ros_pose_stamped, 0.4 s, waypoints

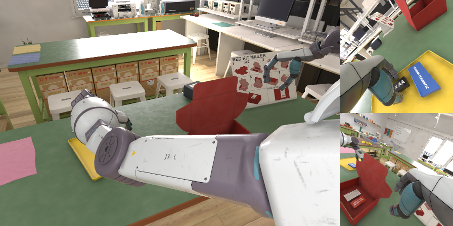R 613 -313 288, 12 22 -97, 95 25 18, 45, tips 21 25 153, 30 91 155, 5 91 155. L 922 279 26, 13 2 -99, -15 99 0, 46, tips 22 -25 153, 30 -91 155, 6 -92 154. Base. Camera 54 486 685, 75 -41 -53, -48 -88 -1
right_pose: {position: {x: 0.6131, y: -0.3132, z: 0.2881}, orientation: {x: -0.598, y: -0.791, z: -0.126, w: 0.016}}
right_gripper: {position: 0.0451}
right_thumb: {thumb_x: 0.0210, thumb_y: 0.0252, thumb_z: 0.1533}
right_index: {index_x: 0.0301, index_y: 0.0905, index_z: 0.1546}
right_middle: {middle_x: 0.0054, middle_y: 0.0908, middle_z: 0.1548}
left_pose: {position: {x: 0.9222, y: 0.2793, z: 0.0260}, orientation: {x: -0.076, y: 0.995, z: 0.005, w: 0.067}}
left_gripper: {position: 0.0461}
left_thumb: {thumb_x: 0.0217, thumb_y: -0.0246, thumb_z: 0.1533}
left_index: {index_x: 0.0297, index_y: -0.0906, index_z: 0.1546}
left_middle: {middle_x: 0.0058, middle_y: -0.0916, middle_z: 0.1544}
base: {forward: 0.0000, left: 0.0000, turn_left: 0.000}

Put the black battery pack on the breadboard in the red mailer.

right_pose: {position: {x: 0.6134, y: -0.3135, z: 0.2879}, orientation: {x: -0.598, y: -0.791, z: -0.126, w: 0.017}}
right_gripper: {position: 0.0453}
right_thumb: {thumb_x: 0.0212, thumb_y: 0.0249, thumb_z: 0.1533}
right_index: {index_x: 0.0301, index_y: 0.0906, index_z: 0.1546}
right_middle: {middle_x: 0.0054, middle_y: 0.0909, middle_z: 0.1547}
left_pose: {position: {x: 0.9223, y: 0.2792, z: 0.0255}, orientation: {x: -0.076, y: 0.995, z: 0.006, w: 0.067}}
left_gripper: {position: 0.0322}
left_thumb: {thumb_x: 0.0209, thumb_y: -0.0318, thumb_z: 0.1533}
left_index: {index_x: 0.0297, index_y: -0.0831, index_z: 0.1546}
left_middle: {middle_x: 0.0059, middle_y: -0.0836, middle_z: 0.1544}
base: {forward: 0.0001, left: -0.0001, turn_left: 0.000}
